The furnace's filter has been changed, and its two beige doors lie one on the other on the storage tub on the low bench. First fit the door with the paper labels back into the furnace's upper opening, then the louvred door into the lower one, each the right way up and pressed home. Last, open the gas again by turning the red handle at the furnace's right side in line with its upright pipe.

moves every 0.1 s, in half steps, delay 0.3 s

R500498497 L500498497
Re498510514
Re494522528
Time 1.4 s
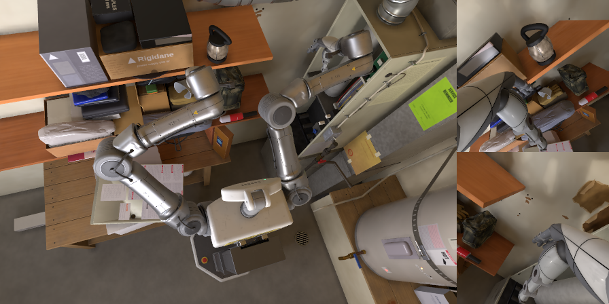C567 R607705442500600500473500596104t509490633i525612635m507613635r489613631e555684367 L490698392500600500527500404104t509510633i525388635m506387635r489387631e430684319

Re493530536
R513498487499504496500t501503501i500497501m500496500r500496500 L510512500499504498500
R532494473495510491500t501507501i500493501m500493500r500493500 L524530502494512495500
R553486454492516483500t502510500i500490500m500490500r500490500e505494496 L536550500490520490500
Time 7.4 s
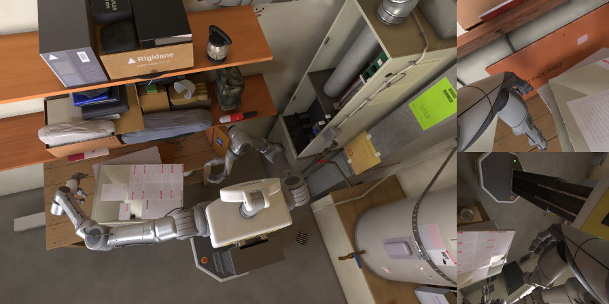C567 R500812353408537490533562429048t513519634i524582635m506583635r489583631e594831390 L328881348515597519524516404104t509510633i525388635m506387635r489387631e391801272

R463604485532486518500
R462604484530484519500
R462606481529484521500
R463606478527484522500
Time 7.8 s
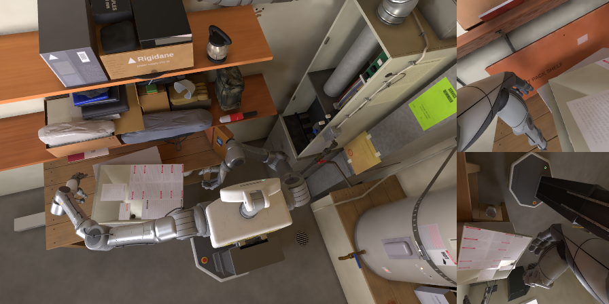C567 R493835351405529491530581450048t513519634i524582635m506583635r489583631e601840380 L328881348515597520524516404104t509510633i525388635m506387635r489387631e391801272

R466608476527484522500
R473608475529486521500
R479610473529486521500e517528446
R488610471530488519500e515528441
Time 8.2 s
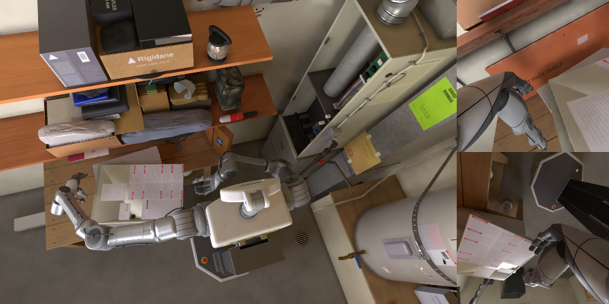C567 R484857346403516483521593471048t513519634i524582635m506583635r489583631e607847370 L328881348515597520524516404104t509510633i525388635m506387635r489387631e391801272

R497606467529490518500e515522451
R504594469529490515500e511514466 L503496498
R509574475524492512500e507508477
R509550483516496508500e505504486
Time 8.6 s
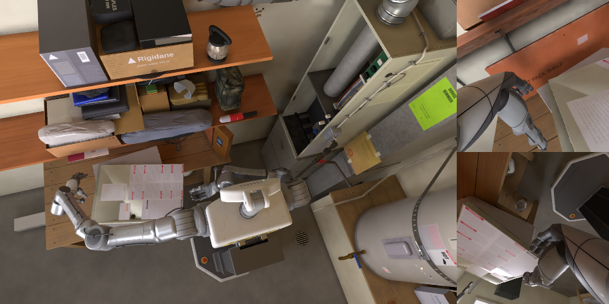C567 R479880340403506476508599493048t513519634i524582635m506583635r489583631e611853359 L328881349515597520524516404104t509510633i525388635m506387635r489387631e391801272

R507524489508498504500e499502493
hold
hold
hold
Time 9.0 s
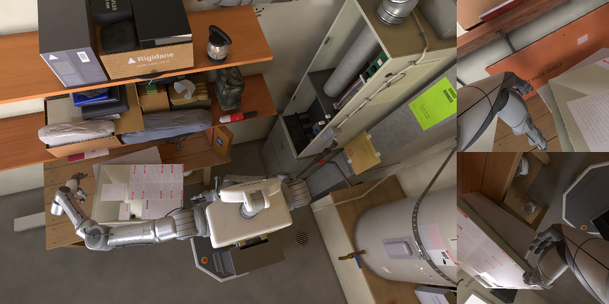C567 R480894335404502472499600508048t513519634i524582635m506583635r489583631e613855353 L328881348515597520524516404104t509510633i525388635m506387635r489387631e391801272

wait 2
L505494496
hold
R503498498 L506494498
hold
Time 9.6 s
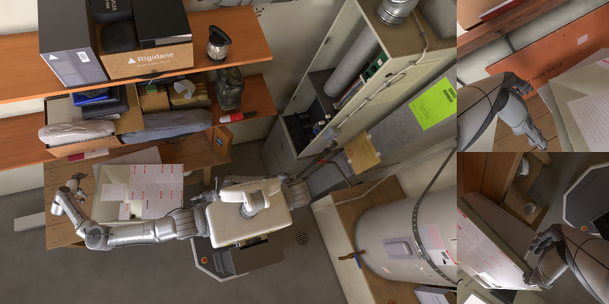C567 R480894335404502472500600509048t513519634i524582635m506583635r489583631e614855353 L328881348515597520524516404104t509510633i525388635m506387635r489387631e391801272

hold
hold
R490500497500504500500 L518508494500498500500
R481500495501510502500 L531520491
R474500492501510502500 L533528490
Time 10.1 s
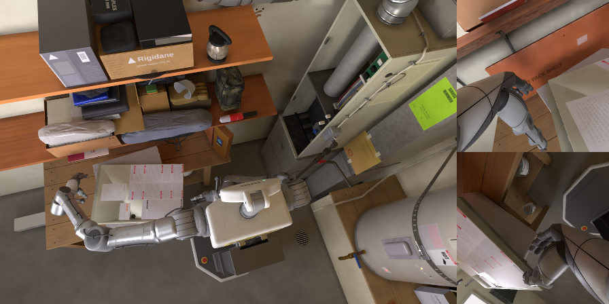C567 R481894335404502472500600509048t513519634i524582635m506583635r489583631e614855353 L328881348515597519524516404104t509510633i525388635m506387635r489387631e391801271

R474500492500510500500 L527528492
R475500497 L520526497
R478500494500504500500 L520520500e501506502
R481498495 L521510501e499498498
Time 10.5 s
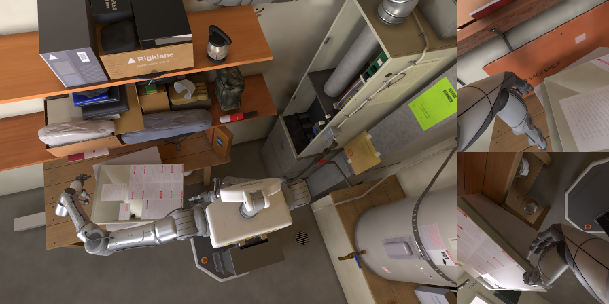C567 R477894334403501476499600509048t513519634i524582635m506583635r489583631e611857347 L333885347515597519525515404104t509510633i525388635m506387635r489387631e392802267

R479498493 L522500498e500494490
R481498495 L522494498e500494487
R479498493 L524496499e500496487
R482498496 L526496500
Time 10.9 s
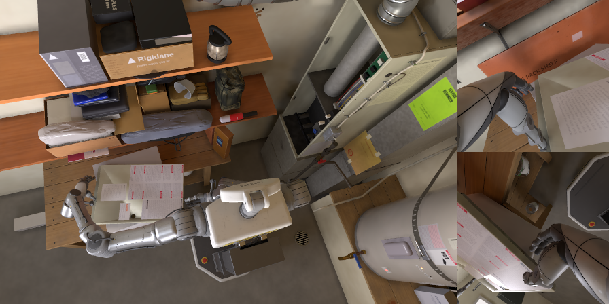C567 R471894334402501480500600509048t513519634i524582635m506583635r489583631e606859343 L336890347515597519525515404104t509510633i525388635m506387635r489387631e393803266

R488498497 L527496502
R495498496 L518496501t500501500
hold
hold
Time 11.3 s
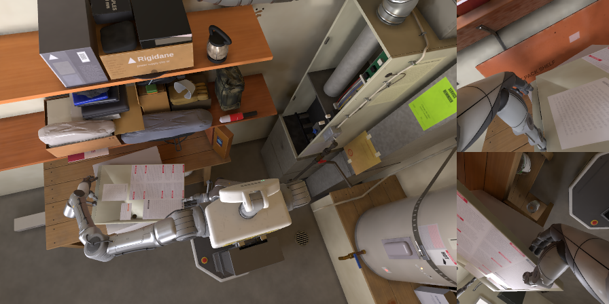C567 R467894333402502480500600509048t513519634i524582635m506583635r489583631e601860342 L339890347515597519524516404104t509510633i525388635m506387635r489387631e393801262

hold
Rt500502500i500499500m500498500r500498500 L497496500
Rt501505500i500496500m500495500r500495500 L489498499
Rr500495500 L486502498
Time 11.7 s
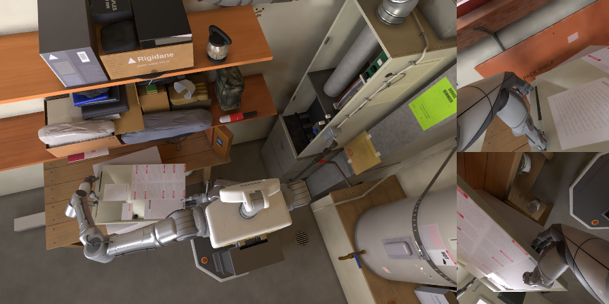C567 R465894332402502480500600509048t513519634i524582635m506583635r489583631e600860342 L341890347514597519523516404104t509510633i525388635m506387635r489387631e393801262

Rt501504500i500496500m500495500r500495500 L490508497
Rt501503500i500496500m500495500r500495500 L496510498
Rt500503500m500495500r500495500 L499508498
Rt500503500i500496500m500495500r500495500
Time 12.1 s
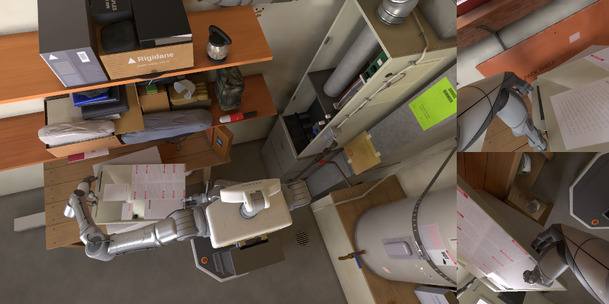C567 R465894332402502480500600509040t514522634i524579635m506579635r489579631e600860342 L339890347515597520524516404104t509511633i525388635m506387635r489387631e393802264

Rt500503500i500496500m500495500r500495500
Rt500503500i500496500m500495500r500495500
Rt500503500i500495500m500495500r500495500
Rt501503500i500495500m500495500r500495500
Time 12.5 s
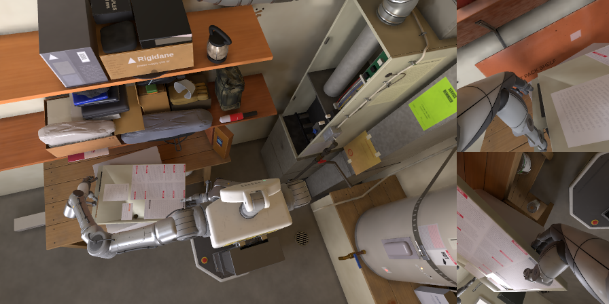C567 R466894332402502480500600509032t515526634i524577635m506573635r489573631e600860342 L338892347515597520525516404104t509511633i525388635m506387635r489387631e394805265

Rt501503500i500494500m500495500r500495500
Rt501503500i500494499m500495500r500495500
Rt501503500i500493499m500495500r500500499
Rt501503501i500496500m500495500
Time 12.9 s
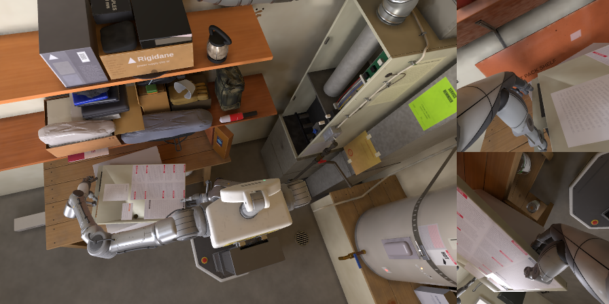C567 R466894332402502480500600509025t515529634i525574636m506566635r489567631e600860342 L338892347515597520525515404104t509511633i525388635m506387635r489387631e394805265

Rt501503501i500499500m500495500
Rt501504500m500495500
Rt501506500r500501500
Rt501506500m500500499
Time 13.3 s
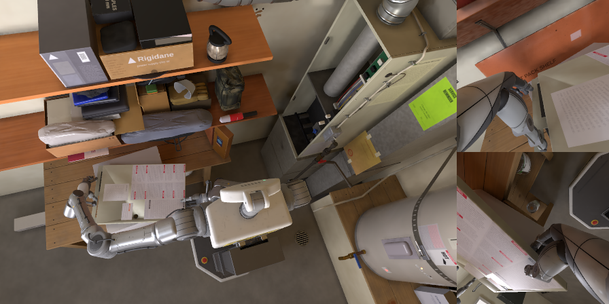C567 R466895332402502480500600509016t516533634i525571636m506560635r489566631e600860342 L338892347515597520525515404104t509511633i525388635m506387635r489387631e394805265

Rt501505500m500500499
Rt501505500
Rt500505498i500495499m500497499 L502500499
Rt502523490i498484495m499491496r500497499 L502504499
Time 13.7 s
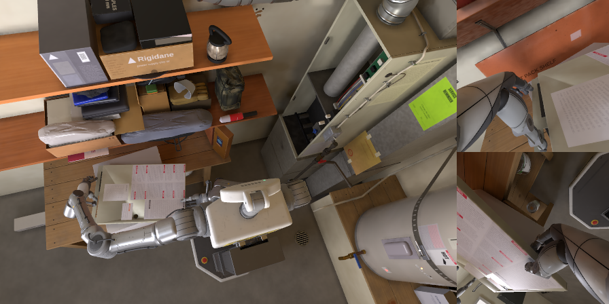C567 R466894332402502480500600509009t517539635i525571636m506557636r489567631e600860342 L338892347515597520525515404104t509511633i525388635m506387635r489387631e394805265

Rt505539478i497474490m499486493r500495498 L502506499
Rt506543473i497477489m499483490r500493498 Lt500499500
Rt506542474i498482492m499483490 L503504498500500500500
Rt505541474
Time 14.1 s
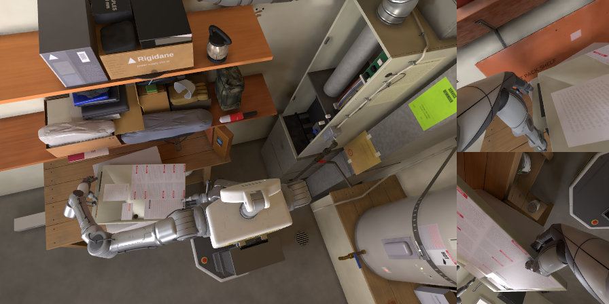C567 R465894332402502480500600509002t517543634i524566634m506558636r489567631e600860342 L338893347515597520525515404104t509511633i525388635m506387635r489387631e394805266

R503500500t505541474i502484494m499483490r500495498 L502504499
Rt505541474 Lt500499501
Rt505541474m498482490 Lt500498501
R503488500t505541474
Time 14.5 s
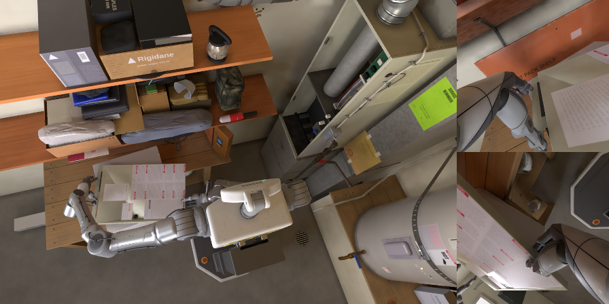C567 R465894332402501479499600509000t518545633i521561632m507557635r489565630e600860342 L338893347515597518525514404104t509511633i525388635m506387635r489387631e394805266

R500462500502500493500t505541474 L503502498
R497430500503500490500t504540475
R492404499500500487500t504539475
R488392497500500487500t504539475m498481489
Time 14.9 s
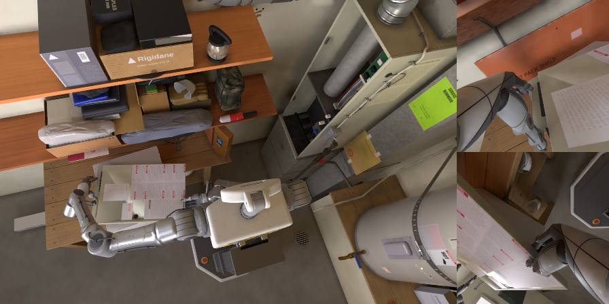C567 R465894332402501480499600509000t518545633i525562633m507558635r489565630e600860342 L338893347515597518526514404104t509511633i525388635m506387635r489387631e394805267

R482386496500500487500t504539476
R475386497499500486500t504539476m498480489
R472390497497500487500t504539476e411470562
R466392496499500488500t504539476m498479488e402446599
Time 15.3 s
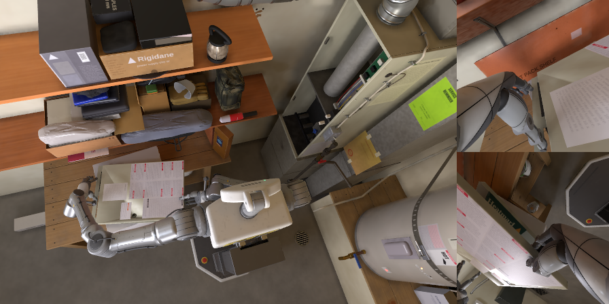C567 R464877332402508480506599509000t518546633i525562633m507559636r489564630e595861342 L338893347515597518526514404104t509510633i525388635m506387635r489387631e394805266

R462394497499500488500t504539476i497485494e392426615
R456398496497500487500t503539476e382410609
R448404492497500487500t503539476r500498500e380396596
R447404493497500487500t503539476e382380587
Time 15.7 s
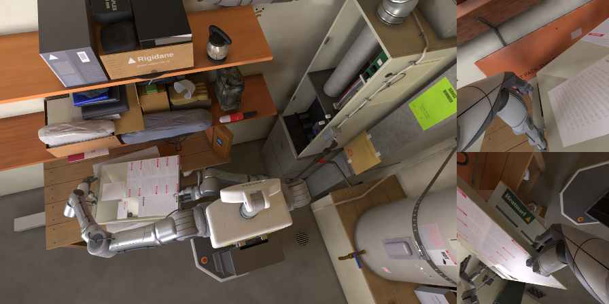C567 R458855332404518480516598508000t518546633i525561633m506559636r489562629e578854354 L338893347515597518526514404104t509510633i525388635m506387635r489387631e394804266

R458400502499500483500t503539476e391362582 Lt500498501
R477394510500498477500t503539476m499478487r500498500e408346577
R498388517502496473500t506540474i498482491m500482491r500497499e427336569
R519382521503496472500t505539475r500495498e446324565
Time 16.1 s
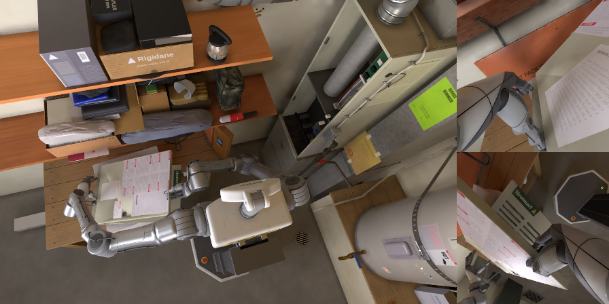C567 R447835331406528479527596508000t518546633i524561633m506560636r489561630e553833375 L338893347515597518525514404104t509511633i525388635m506387635r489387631e394804266

R536380523505494471500t505539475e461318554 Lt501493502
R541384524504494469500t506540474r501497499e475322540 Lt500498501
R548388526503496468500t506540474e492330529 L506492498t500501500
R551394529504498466500t506540474e502338516 Le504514515
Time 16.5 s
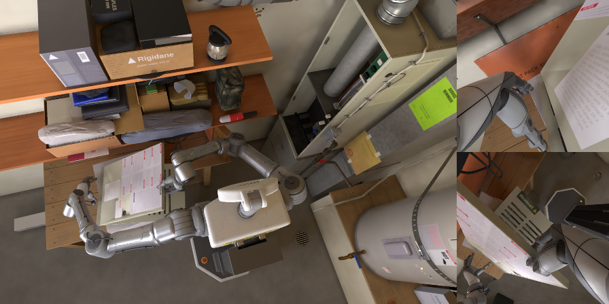C567 R443815334414547478545588511000t518547632i524562633m500560636r488561630e536798389 L337894347516597517526513404104t509511633i525388635m506387635r489387631e393804266

R551408526505498468500t506541473i498484493e511354507
R543426522505500471500t506541473e509378495 L504496499
R534442517503500475500t506541473e507404489
R527458512504500479500t506541473e502420483
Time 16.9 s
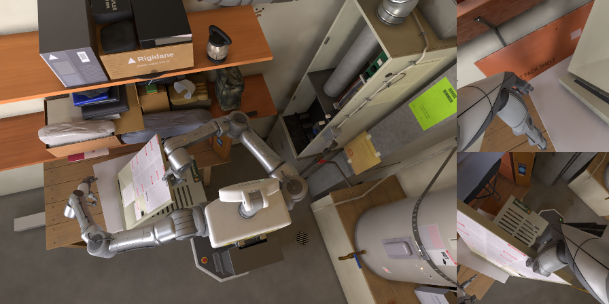C567 R453794339430567477565574518000t518546633i524560632m501560636r488561630e533762396 L338894347515597519525515404104t509510633i525388635m506387635r489387631e394805266

R523464507504502479500t506541473e498430478
R523462507504502479500t506541473r501496499e496434475
R526462505504500479500t506541473e495440474
R526464505504500479500t506541473e495440471
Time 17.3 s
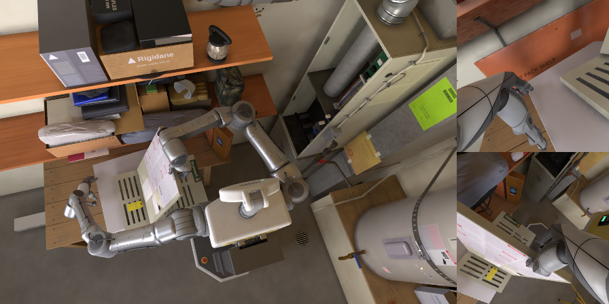C567 R461784342445581478577559523000t518546633i523560633m501561636r488562630e535740394 L338894347515597519525515404104t509510633i525388635m506387635r489387631e394806266

R525464506507498479500t506541473e494442466
R525462506507494479500t506541473r501495498e496444465
R528462506505492481500t506542473e499444466
R531460507505490484500t506542472r501496499e504444469 L502488496
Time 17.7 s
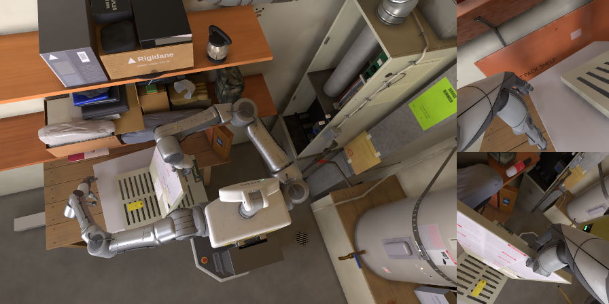C567 R465778344459589479585545526000t518545633i523560633m501561636r488562631e535727389 L338894347515597519525515404104t509510633i525388635m506387635r489387631e394805266

R536458507506486488500t506541472r501497499e511444471 L502468493
R539458508505482491500t506541473m504484492r501497499e520448477 L502446493
R543456507504480495500t506541473i499482492r501497499e526448482 L503428490
R547452509503480498500t506541473i499480491e538444483 L500420487
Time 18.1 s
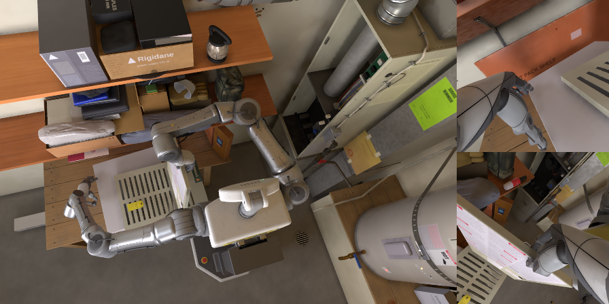C567 R470773346473594480588532534000t518546633i523561633m501559636r488559630e536716383 L338893347515597519525515404104t509510633i525388635m506387635r489387631e394805265

R552450515504480502500t506540474m504484492e553434484 L501420484
R563450522508482504500t506540474e571426480 L503424478500498500500
R578446528511486507500t506541474i495482491r500498500e587432488 L509428465500494500500
R590444531515488509500t506541474e594448500 L519436450502492499500
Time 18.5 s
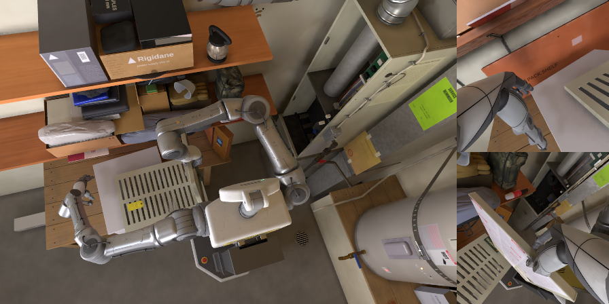C567 R479765348481596479584527546000t518546633i526563634m502558635r489556629e543704380 L337880345515597519525515404104t509510633i525388635m506387635r489387631e392794259

R597442533516488508500t506541474e596462506 L528446438502490499500
R599442532516490508500t506541474r501496498e595470502 L533456429500488500500
R595444530515490506500t506540474i496481492e603462483 L535466425500488500500
R592444530515492506500t506541474r501497499e607462475 L534470423500488500500
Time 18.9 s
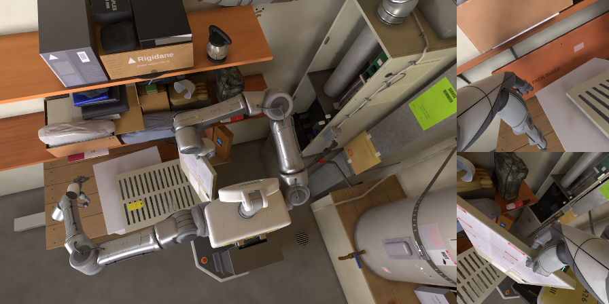C567 R493757354479596482577528558000t518546633i526562633m501559636r488557630e562691380 L338866338514597520529515405104t509510633i525388635m506387635r489387631e391778250

R589444527516492508500t506541474e608476482 L533472421500488497500e534466436
R589446527516494511500t506540474i498480491e611492490 L531470420500486497500e538470432
R591446528514494512500t506540474i498478490e615504489 L534472420500486500500e550490418
R593446529514494512500t506540474m504486493e616510483 L534470423500488500500e570536395
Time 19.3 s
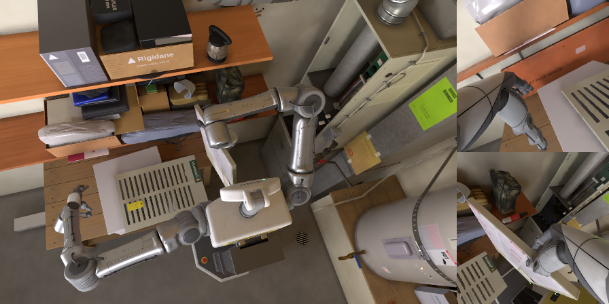C567 R513747361475596489571526566000t518546633i524563634m501558635r488554628e586684379 L345858324512597521537515408104t509510633i525388635m506387635r489387631e396762238

R596446529517496512500t506540474e615516479 L534468423500488500500e587572387
R598446525517498512500t506540474e614522474 L533468421500486500500e594578399
R597446523517498512500t506540474e611528470 L533472421501486502500e593574418
R594446523517500512500t506540474r500499500e607534465 L529476429501488502500e583562438
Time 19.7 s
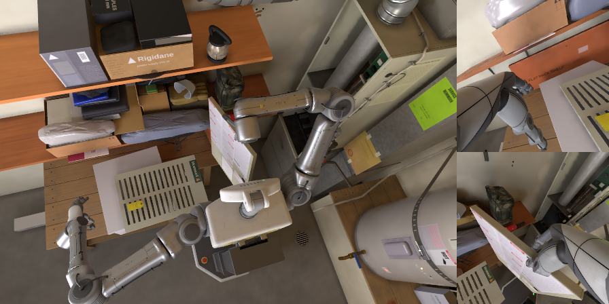C567 R529739367469595495566526571000t518546633i524564634m501557635r489553628e612685377 L351853310511597522545515412104t509510633i525388635m506387635r489387631e407760220

R592446524517502512500t506540474e602540461 L524482446502490499500e564546458
R591446523517502512500t506540474e598544457 L516488465500494497500e543530477
R591446523520504512500t506540474e593546453 L506494482e520514490
R593446522523506513500t506540474e584548452 L501496494500500500500e506504498
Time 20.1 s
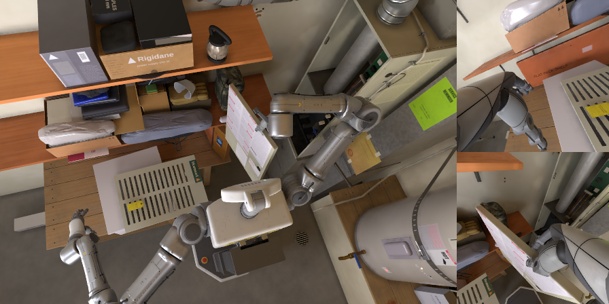C567 R551728374460591504562524575000t518546633i523564634m501558635r488553628e637692371 L358846292507597523554516417104t509510633i525388635m506387635r489387631e427774201

R593446519524508512500t506540474i498476489e579548451
R595446518524512512500t506540474e569548452
R592446517524514512500t506540474i497477489e562548452
R591444516527514512500t506542473m504486494 L502500496
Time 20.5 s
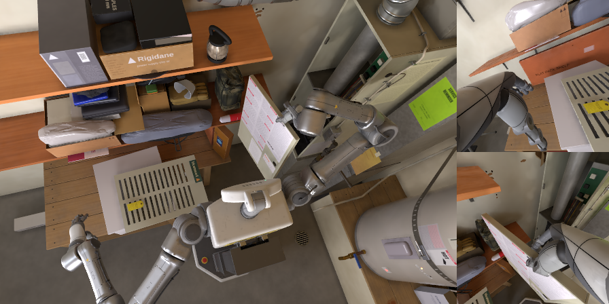C567 R570719380453587514562521576000t518546633i523565634m501558635r488552628e656702363 L360844288508597523556515419104t509510633i525388635m506387635r489387631e432778198

R589444514530516512500t506543473i494479490
R591444513530520512500t506541474i498478490e544542453
R590444511529520511500t506540475i500475489e540538451
R586444509529518511500t506539475i500473488e534538459
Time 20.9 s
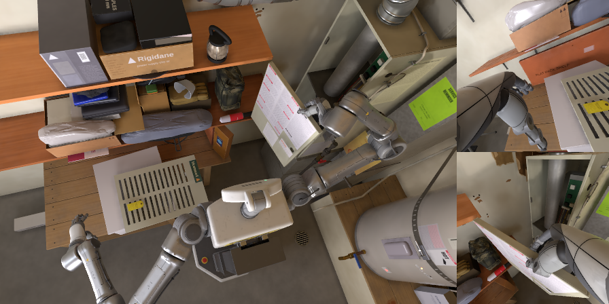C567 R590709386449581530567516573000t518545633i524564634m501559635r488554629e669712353 L360844288508597523556515419104t509510633i525388635m506387635r489387631e432778198

R577450511527518509500t505539475r500498499e528538471
R568452513525518509500t505539475i504478490m503484492
R568452516525516509500t505539475
R572450518527518509500t505540475m504485494
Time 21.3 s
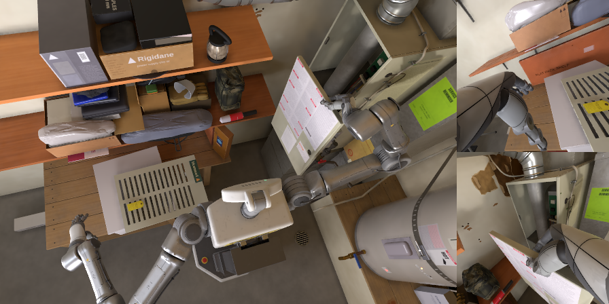C567 R609700390449571549575509565000t518546632i517564633m502559636r488554629e677721344 L360844288508597523556515419104t509510633i525388635m506387635r489387631e432778198

R565454512525518509500t505540475m505486494r501498500
R551460506521514507500t505539475
R527472502515508503500t505539476m500482491
Rt505539476m499481490r500496498
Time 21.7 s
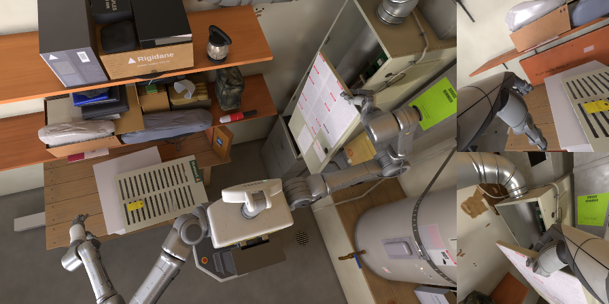C567 R625692395452560564582505557000t518546632i518564633m502559635r488553628e680727341 L360844288508597523556515419104t509510633i525388635m506387635r489387631e432778198

Rt505540476i502479491m498479489
Rt505540475i501481491m497479488
R495488491t505540475m498480489r500495498
Rt505541475m500482491
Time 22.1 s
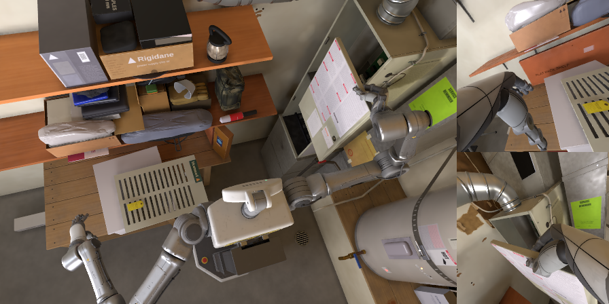C567 R633687397455554571586503552000t518545633i521562633m508561637r489556630e681730340 L360844288507597523556515419104t509510633i525388635m506387635r489387631e432778198

Rt506541474i501479490r501498500
Rt506541474 L495502496
Rt506540474 L495504496
Rt506541474m501483491
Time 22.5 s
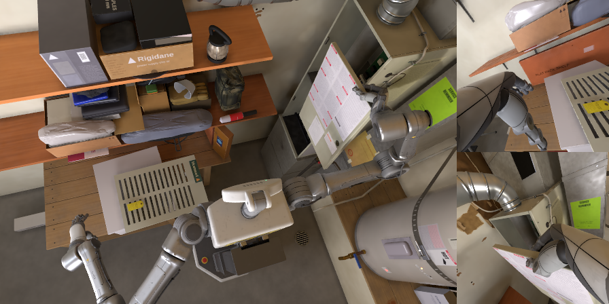C567 R633687397455554571586504551000t518545633i521563634m506560636r488556629e681729340 L360844288507597523556515419104t509510633i525388635m506387635r489387631e432778198

Rt506542474
Rt506543474i496483492
R498490491t506543474m503481490r500495498
R507480499505500504500t506542474
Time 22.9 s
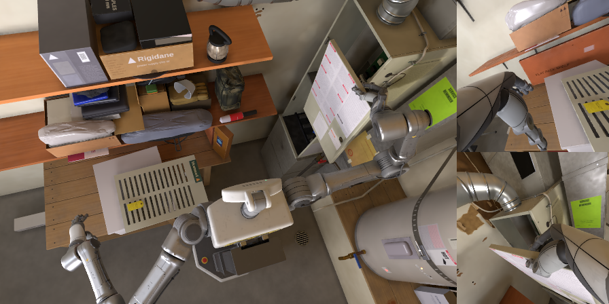C567 R632687397454553571586504552001t518544633i525561633m504560636r489558630e681730340 L360845288508597523556515419104t509510633i525388635m506387635r489387631e432778199

R523468510506498508500t506540474i501480491
R538454519509498511500t506541474m496482491r500499500
R551450526510498513500t506541474
R557446531510498513500t506542473m495483491
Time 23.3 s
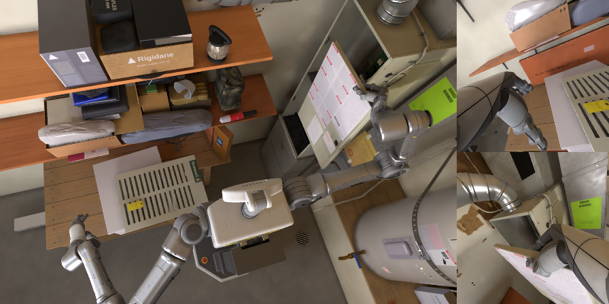C567 R633686397454553571586505551000t518545633i521563633m509560636r489555629e681730340 L360845288507597523556515419104t509510633i525388635m506387635r489387631e432778199

R556446530510500513500t507543473i496484492r500496498
R542450521510500513500t507544473r500493497
R527458512510500510500t507543473i496486493
R511470501508500507500t507543473r500495498
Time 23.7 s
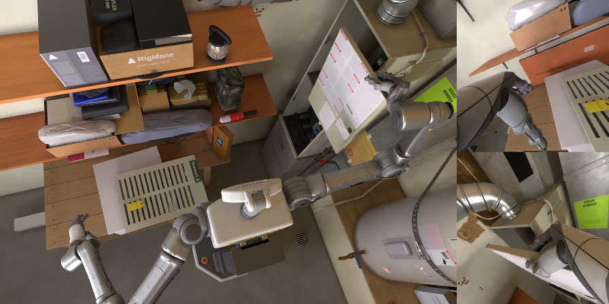C567 R641679403448548571584512553001t517543633i526559633m511560636r489559630e681728341 L359845288508597523556515419104t509510633i525388635m506387635r489387631e432778199

R502480496508500504500t507543473i499484492r500497499
Rt507542473
R501492494t507542473
Rt508543473r500496499
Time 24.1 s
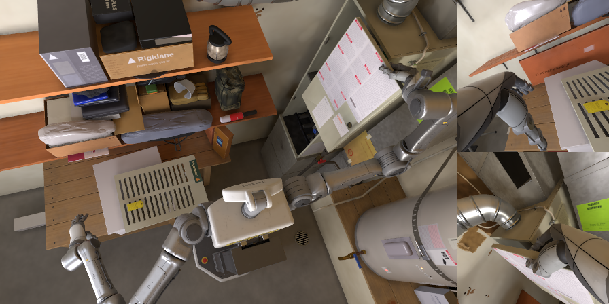C567 R650671409444543571582518554000t518544633i522561633m510560636r489557629e679726341 L360845288507597523556515419104t509510633i525388635m506387635r489387631e432778199

R506492495t508543473i499485493r500495498
R513490497508498501500t508542473
R519490498t508543473
R522490498508498501500t508543473i498484493
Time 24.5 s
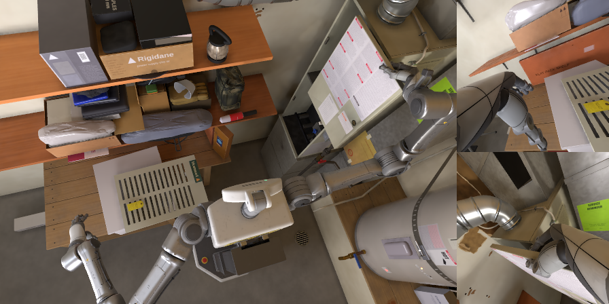C567 R650670409445543571583517554000t518544633i523560632m510561636r489559630e679726341 L360845288507597523556515419104t509510633i525388635m506387635r489387631e432778199

R526492500507498499500t508543473
R526492500509498498500
R523492500
R522490498508498501500
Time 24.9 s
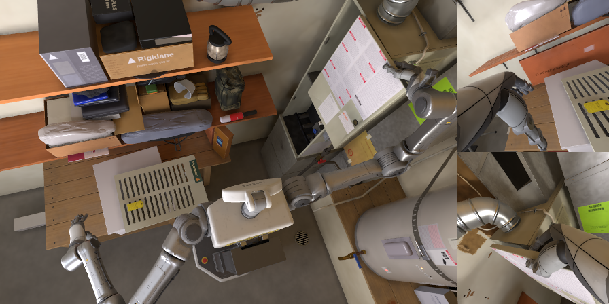C567 R654670410444543571582516555000t518544633i524560633m510560636r489558629e680727341 L360845288508597523556515419104t509510633i525388635m506387635r489387631e432778199

R522490498508498501500
R523490500
R517494499507500499500
R510502497
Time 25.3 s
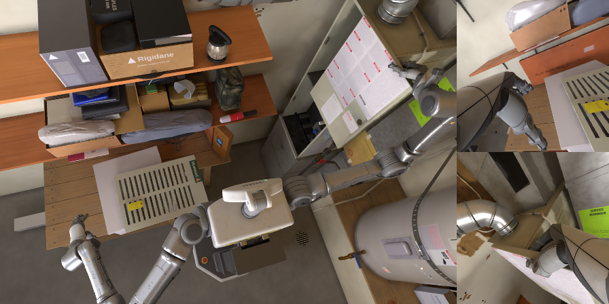C567 R660671412444543570581515556000t518544633i522561633m509560636r489557629e681728341 L360845288507597523556515419104t509510633i525388635m506387635r489387631e432778199

R509508495504504499500
R510510497502504499500
R509506498
R509502498
